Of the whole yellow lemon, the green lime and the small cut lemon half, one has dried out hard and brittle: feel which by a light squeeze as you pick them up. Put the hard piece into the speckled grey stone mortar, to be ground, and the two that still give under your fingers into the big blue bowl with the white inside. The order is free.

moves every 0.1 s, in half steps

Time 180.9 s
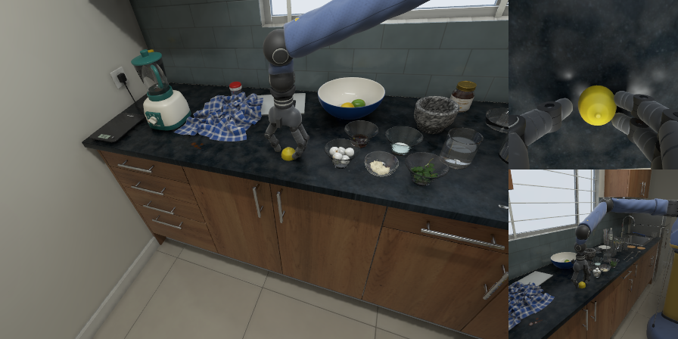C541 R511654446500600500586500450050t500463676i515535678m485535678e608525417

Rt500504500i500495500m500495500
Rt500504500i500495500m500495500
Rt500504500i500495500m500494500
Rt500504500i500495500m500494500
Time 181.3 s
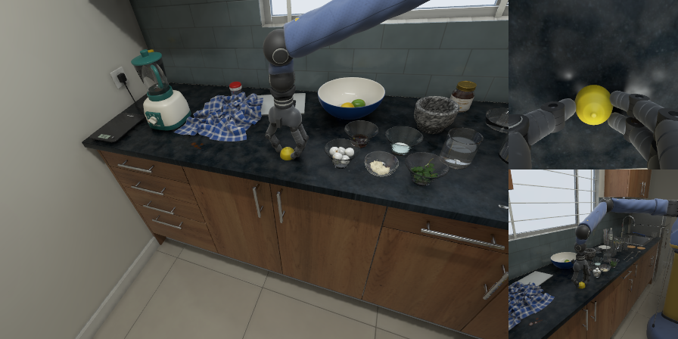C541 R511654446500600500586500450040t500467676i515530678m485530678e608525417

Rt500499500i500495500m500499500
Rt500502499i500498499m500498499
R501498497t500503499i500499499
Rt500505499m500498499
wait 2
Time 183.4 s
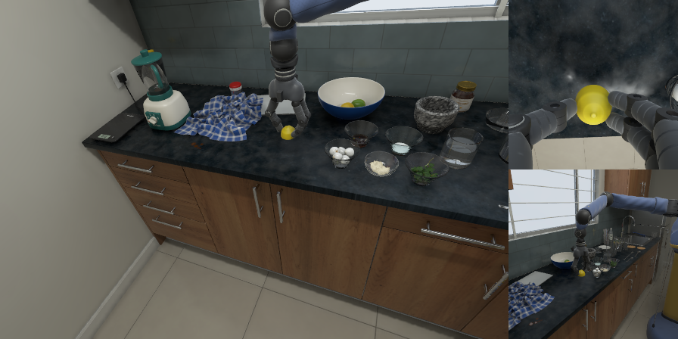C541 R514629446499600500586501450036t500469676i515527678m485528678e615514418

R575422507503500508500
R597446510505500509500
R611472513506500511500
R615490512505500513500
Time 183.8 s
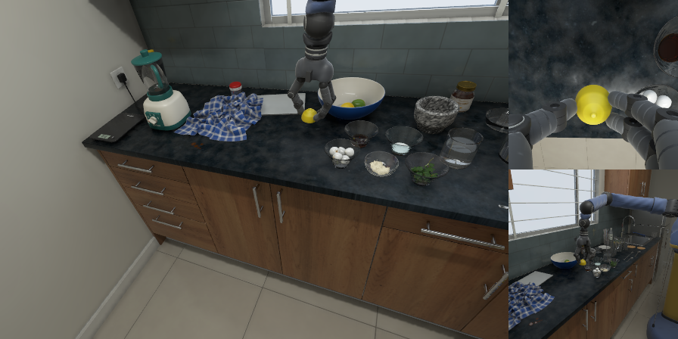C541 R535620449491599505586510450036t500469676i515527678m485528678e642513422

R617498511505500513500
R612498511504500511500
R612498511503500509500
R612498511
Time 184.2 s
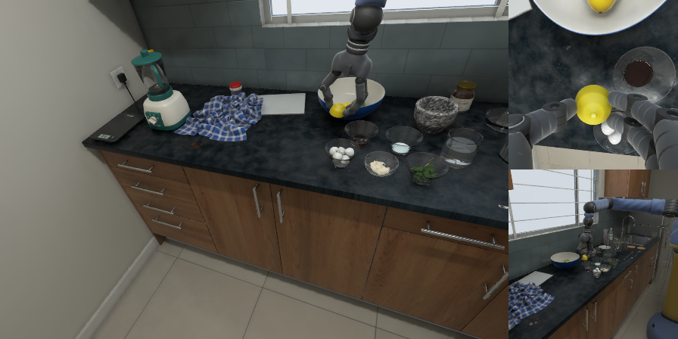C541 R559620452482598508585519450036t500469676i515527678m485528678e675522421

R613498513
R613500513499500496500
R613500513498500494500
R606498511495500493500
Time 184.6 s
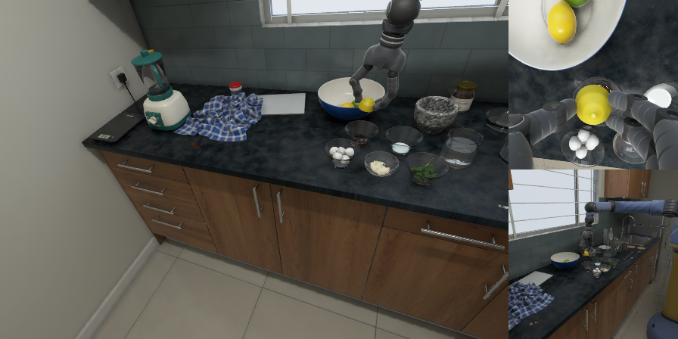C541 R583620455484598507585518450036t500469676i515527678m485528678e696531416

R572498506495500493500
R532496501498500494500
R512496498
R510496498
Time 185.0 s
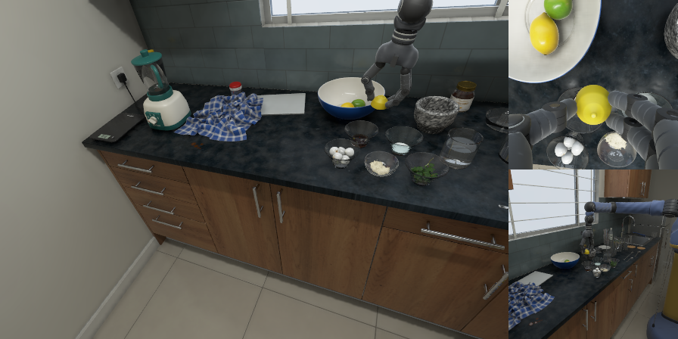C541 R591620456487599506585514450036t500469676i515527678m485528678e702533414

R514498497499500498500
R516498496499500498500
R515498499499500498500
R513496500499500498500e503494501
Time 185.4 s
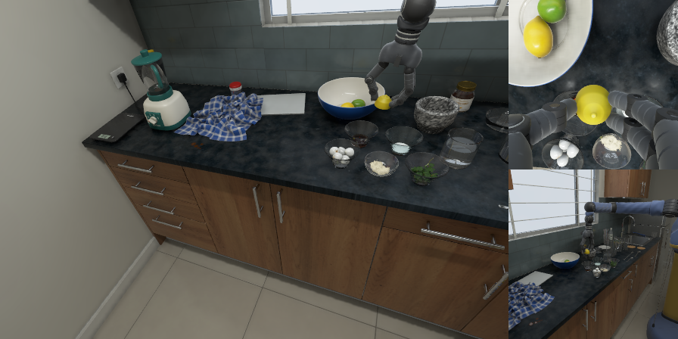C541 R594621457488599505586513450036t500469676i515527678m485528678e704534413

R512496498
R512496498499500498500
R514496497
R515496499
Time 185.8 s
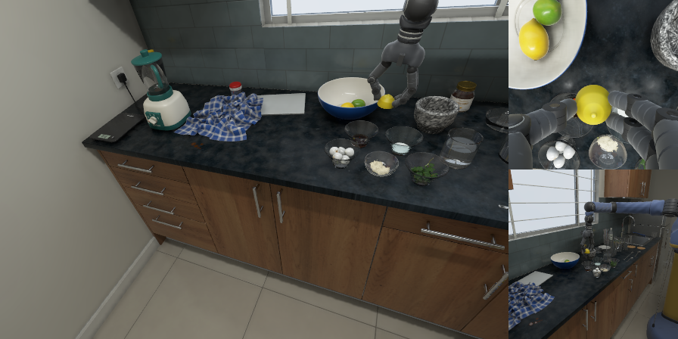C541 R597621457489599504586512450036t500469676i515527678m485528678e705534413

R515496499499500498500
R515496499
R514498497
R515496499
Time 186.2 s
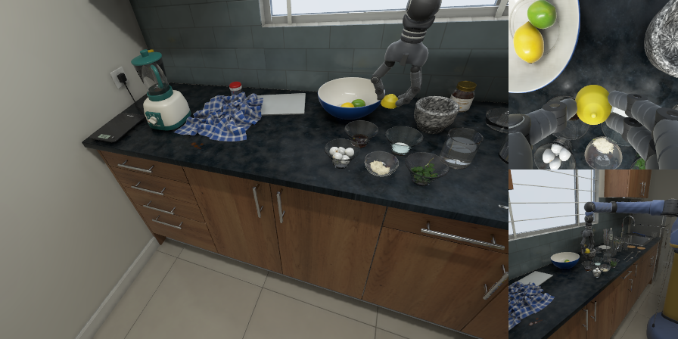C541 R599621457490599504586511450036t500469676i515527678m485528678e706533412

R517496500499500498500
R530498500499500496500
R539500501499500496500
R546498503499500496500
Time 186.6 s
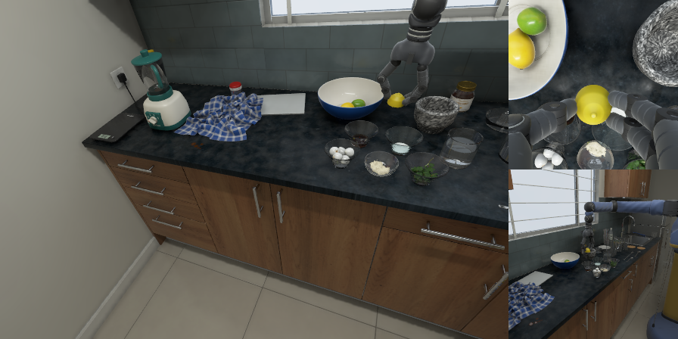C541 R606621458492600503586509450036t500469676i515527678m485528678e709531411

R545498501499500496500
R546498503498500494500
R567502508497500492500e524468485
R595510510497500491500e539470479
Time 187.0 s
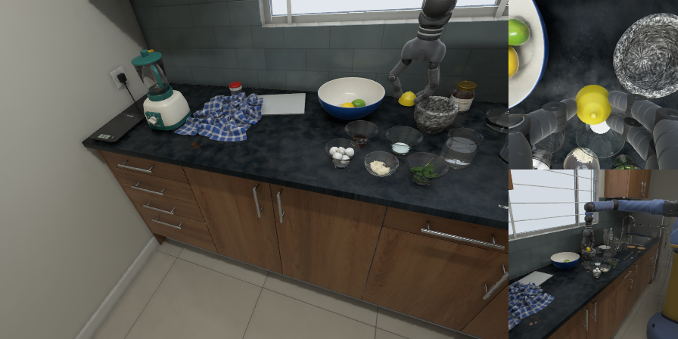C541 R616622459496600502586505450036t500469676i515527678m485528678e714527409

R622514514497500491500e553470470
R617516513498502494500e551472469
R586520507499500496500e534476477
R559516504e520474484
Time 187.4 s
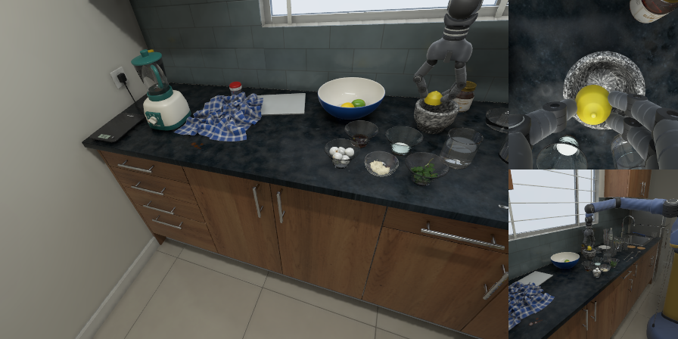C541 R639626462500600500586500450036t500469676i515527678m485528678e724521402

R528506501e510482492
Re498494501
hold
hold
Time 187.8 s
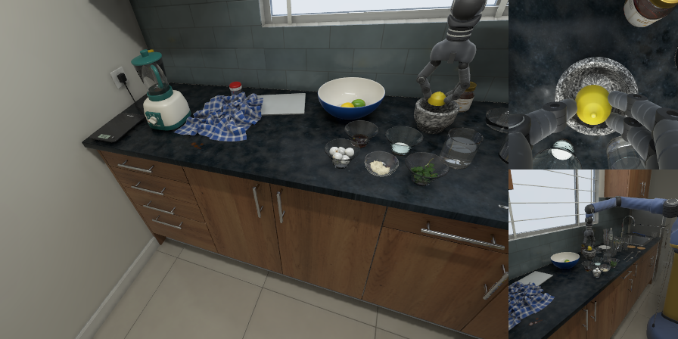C541 R641627463500600500586500450036t500469676i515527678m485528678e726518401

hold
R503500497
R502504495e496490501
R502506495e494486502
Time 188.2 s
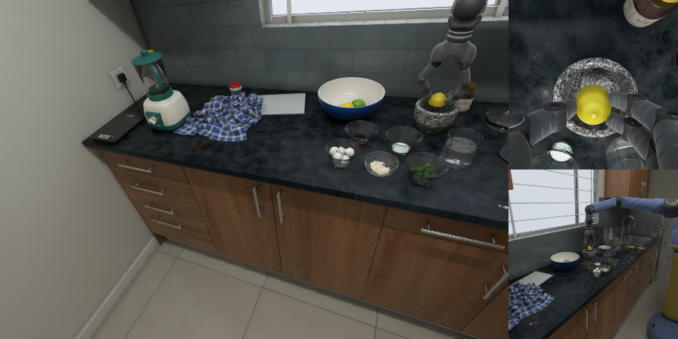C541 R641628463500600500586500450036t500469676i515527678m485528678e726517401

R502506495e494486502
R502506495e496488501
R502506495e496490501
R502506495e494490502
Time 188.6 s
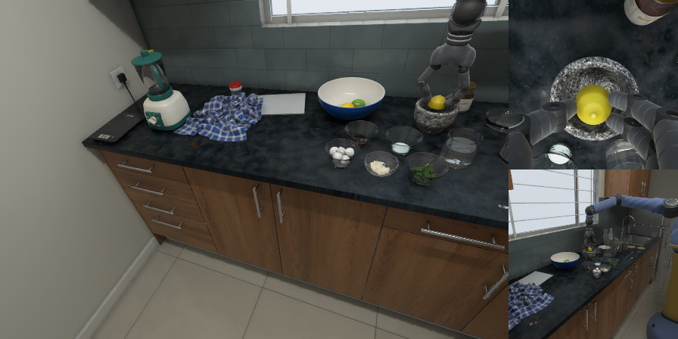C541 R642630462500600500586500450036t500469676i515527678m485528678e725514401

R503506497e491496505
R503506497e493498505
R501506497
R502506495
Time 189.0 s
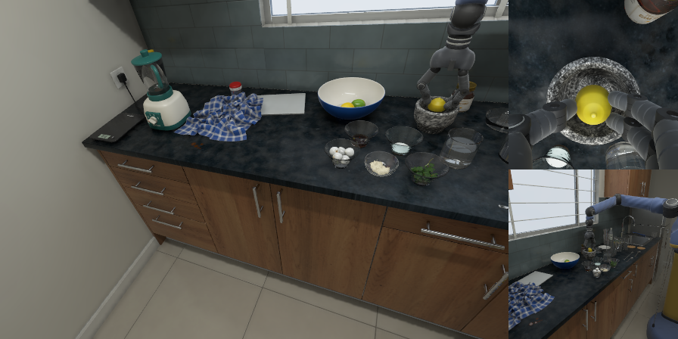C541 R642633462500600500586500450036t500469676i515527678m485528678e725513401

R501506496
R501506497
R501506497
R503506497
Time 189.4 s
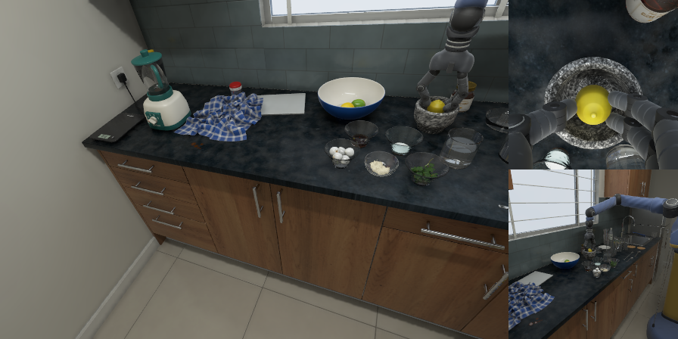C541 R642635462500600500586500450036t500469676i515527678m485528678e724513401

R501506496
R501502496
hold
R501496497
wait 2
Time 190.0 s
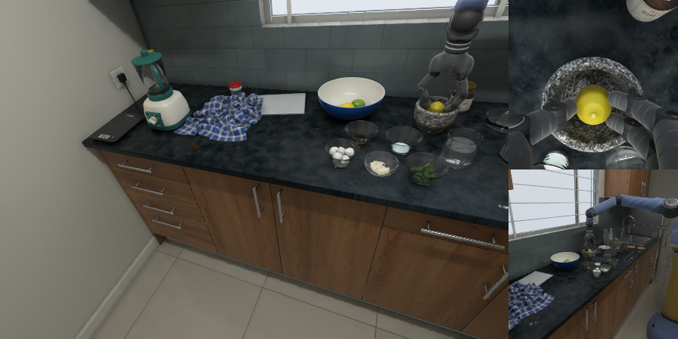C541 R642636462500600500586500450037t500468677i515528678m485528678e724513401

hold
Rt500504499i500497499m500497499
Rt500501500i500499500m500499500
Rt500499500i500501500m500501500
R501498497t500497500i500503500m500503500
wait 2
Rt500501500i500503500
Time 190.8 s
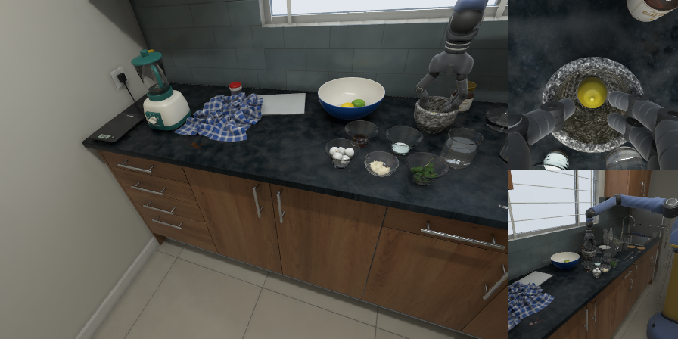C541 R642636462500600500586500450042t500465677i515529678m485530678e724513401

Ri500503500m500501500
Ri500504501
R501496496i500504501m500501500
hold
Ri500504501
hold
R501486497t500494500i500512500m500508500
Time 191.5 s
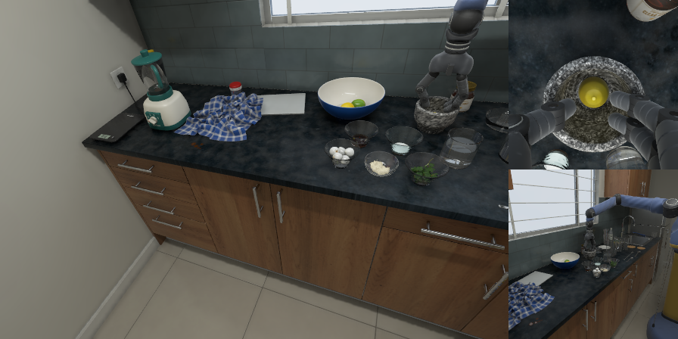C541 R642636462500600500586500450042t500467677i515530678m485531678e724513401

R503466497t500485500i500523500m500516500
R503440497t500477500i500528499m500523500e501478496
R503418497t500474500i500527499m500526500e504470492
R501404496t500475500i500522500m500526500
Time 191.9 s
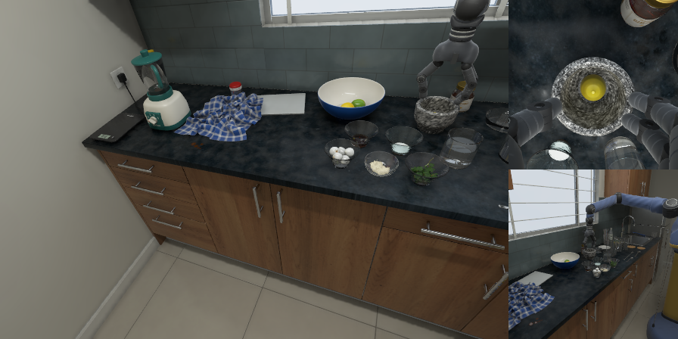C541 R642625462500600500586500450089t500445677i515558678m485553679e726509400

R499398496i500513500m500517499
R501404497i500506500m500509499
R501426497i500501500e497478497
R501452497e493474498
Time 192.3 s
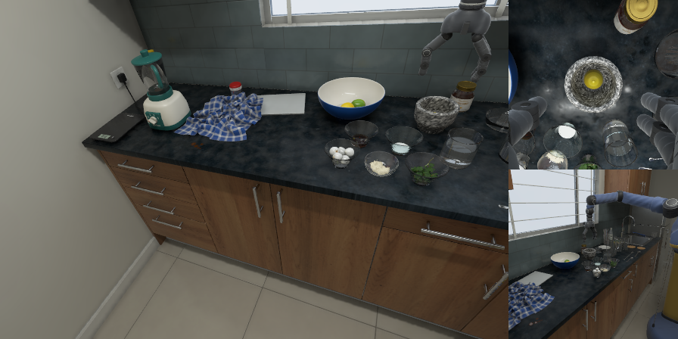C541 R642606462500600501586500450119t500429677i515570678m485570678e728504397

R499476496
hold
R501498497
hold
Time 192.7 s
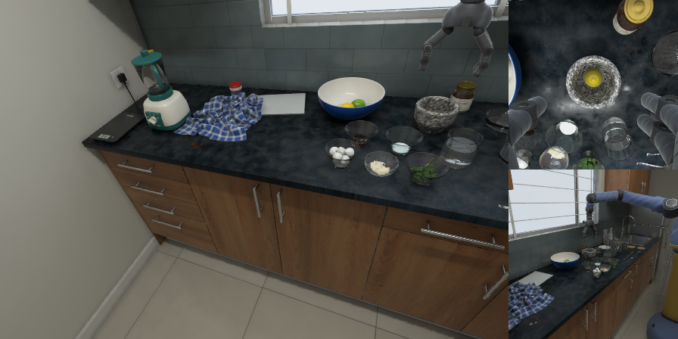C541 R642603462500600500586500450119t500428677i515570678m485570678e727502397

hold
hold
hold
hold
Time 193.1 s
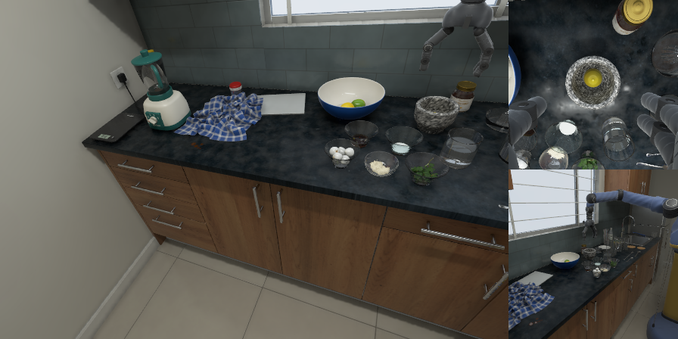C541 R642603462500600500586500450119t500428677i515570678m485570678e727502397

hold
hold
hold
hold
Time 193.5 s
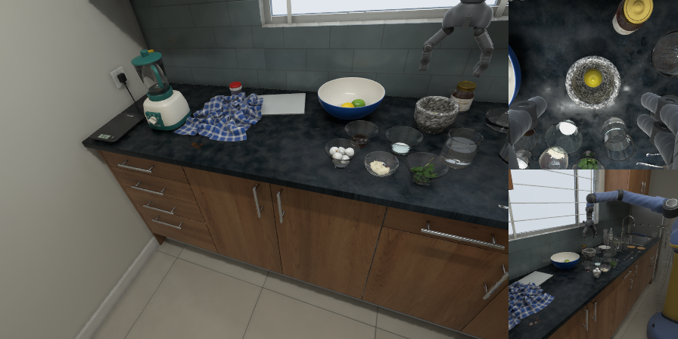C541 R642603462500600500586500450119t500428677i515570678m485570678e727502397

done
